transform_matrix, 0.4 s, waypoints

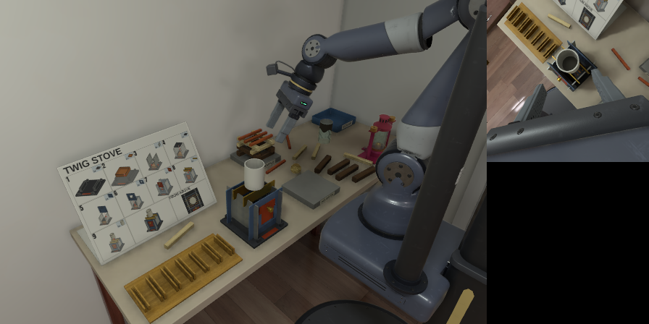R 353 141 320, 23 40 -89, 87 -49 0, 75. Base. Camera -210 749 748, 63 -56 -54, -66 -75 -1
matrix: 0.437 0.871 0.225 0.353 0.775 -0.491 0.397 0.141 0.456 0.001 -0.890 0.320; gripper: 0.075
base: 0.000 0.000 0.000

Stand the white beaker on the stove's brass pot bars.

done
